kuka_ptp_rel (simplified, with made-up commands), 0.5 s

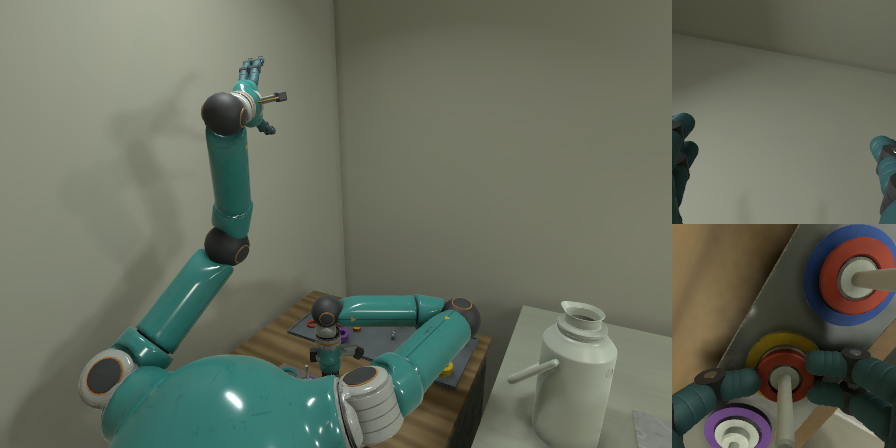R joints 112 66 -63 140 -84 93 87, 358 -122 24, 0 1 -100, -98 -21 0, 28, tips 0 -24 128, 12 21 129, -12 22 130. L joints 164 5 1 74 156 109 -162, 461 9 731, 100 2 8, 8 -12 -99, 126, tips 0 75 145, 12 -74 147, -12 -74 147. Torso joints 248. Base. Camera -458 -285 756, 93 15 -33, 14 -99 -5

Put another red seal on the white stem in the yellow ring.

R: PTP_REL {A1 2.28, A2 0.41, A3 1.96, A4 -0.48, A5 3.74, A6 1.29, A7 -0.01}
R: GRIP(34.7)
R: SET_thumb({thumb_x 0.0, thumb_y -21.7, thumb_z 8.6})
R: SET_index({index_x 0.0, index_y 18.8, index_z 6.8})
R: SET_middle({middle_x 0.0, middle_y 19.0, middle_z 6.4})
L: PTP_REL {A1 0.06, A2 0.00, A3 -0.02, A4 0.08, A5 -0.02, A6 0.10, A7 -0.03}
